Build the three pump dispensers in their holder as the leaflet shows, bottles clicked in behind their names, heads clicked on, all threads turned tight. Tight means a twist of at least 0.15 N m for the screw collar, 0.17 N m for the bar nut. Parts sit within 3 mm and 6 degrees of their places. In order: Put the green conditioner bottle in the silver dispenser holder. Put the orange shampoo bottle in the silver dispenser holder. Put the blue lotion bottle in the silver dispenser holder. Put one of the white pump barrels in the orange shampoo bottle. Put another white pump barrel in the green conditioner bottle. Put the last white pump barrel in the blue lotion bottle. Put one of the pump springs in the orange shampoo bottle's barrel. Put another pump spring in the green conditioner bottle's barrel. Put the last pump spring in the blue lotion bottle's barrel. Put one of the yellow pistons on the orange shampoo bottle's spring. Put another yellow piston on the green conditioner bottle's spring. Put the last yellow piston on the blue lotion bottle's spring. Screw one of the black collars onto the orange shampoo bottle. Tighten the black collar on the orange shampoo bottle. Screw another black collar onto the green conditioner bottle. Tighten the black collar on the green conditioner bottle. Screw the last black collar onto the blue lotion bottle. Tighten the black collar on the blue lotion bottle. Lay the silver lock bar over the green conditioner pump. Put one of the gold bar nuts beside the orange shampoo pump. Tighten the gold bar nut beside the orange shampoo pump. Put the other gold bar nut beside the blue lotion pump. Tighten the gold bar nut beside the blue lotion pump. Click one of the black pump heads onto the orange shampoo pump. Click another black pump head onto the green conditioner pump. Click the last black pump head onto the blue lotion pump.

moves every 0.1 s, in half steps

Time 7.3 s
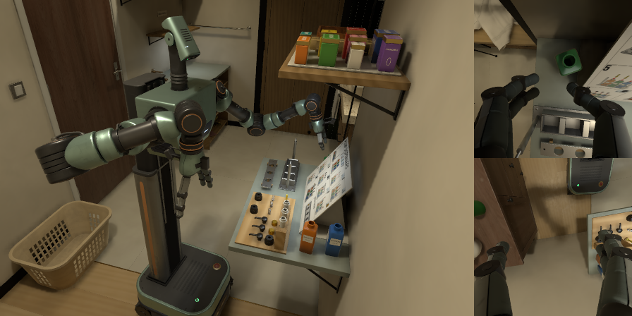C530 R476630418500600500537500593126t500425646i512574647m488574647e401595405 L612676593536593502478511403040t500529646i512472647m488472647e528663617

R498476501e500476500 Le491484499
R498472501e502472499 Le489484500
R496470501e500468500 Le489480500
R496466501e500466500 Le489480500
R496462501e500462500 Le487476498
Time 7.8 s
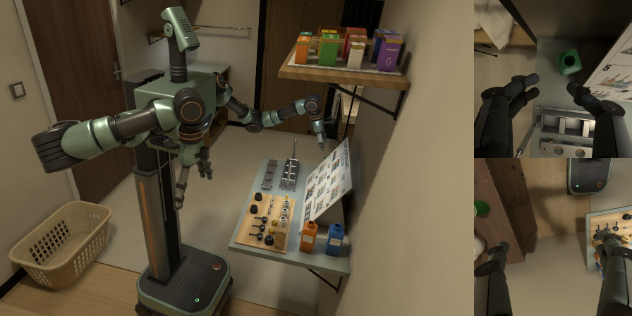C530 R476623418500600500537500593126t500425646i512574647m488574647e401588405 L612676593536593502478511403040t500529646i512472647m488472647e525659618

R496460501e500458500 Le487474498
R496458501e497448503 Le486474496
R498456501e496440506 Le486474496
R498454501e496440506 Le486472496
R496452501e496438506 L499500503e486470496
